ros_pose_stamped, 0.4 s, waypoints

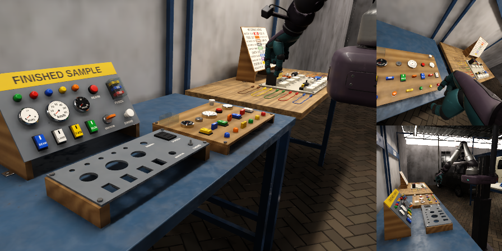R 372 -235 199, 0 1 -100, 74 -67 0, 22, tips 15 21 124, 15 72 125, 6 43 75, -10 41 65, -22 38 60. Base. Camera 58 682 335, 53 -78 -33, -82 -57 4
pose: {position: {x: 0.3723, y: -0.2350, z: 0.1990}, orientation: {x: -0.915, y: -0.403, z: -0.002, w: 0.003}}
gripper: {position: 0.0215}
thumb: {thumb_x: 0.0152, thumb_y: 0.0212, thumb_z: 0.1244}
index: {index_x: 0.0149, index_y: 0.0722, index_z: 0.1254}
middle: {middle_x: 0.0063, middle_y: 0.0433, middle_z: 0.0746}
ring: {ring_x: -0.0102, ring_y: 0.0405, ring_z: 0.0655}
little: {little_x: -0.0215, little_y: 0.0385, little_z: 0.0598}
base: {forward: 0.0000, left: 0.0000, turn_left: 0.000}

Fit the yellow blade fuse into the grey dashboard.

pose: {position: {x: 0.3865, y: -0.2125, z: 0.1719}, orientation: {x: -0.939, y: -0.344, z: 0.000, w: -0.001}}
gripper: {position: 0.0230}
thumb: {thumb_x: 0.0152, thumb_y: 0.0204, thumb_z: 0.1244}
index: {index_x: 0.0146, index_y: 0.0726, index_z: 0.1254}
middle: {middle_x: 0.0060, middle_y: 0.0435, middle_z: 0.0742}
ring: {ring_x: -0.0104, ring_y: 0.0397, ring_z: 0.0661}
little: {little_x: -0.0215, little_y: 0.0395, little_z: 0.0598}
base: {forward: -0.0005, left: 0.0004, turn_left: 0.000}
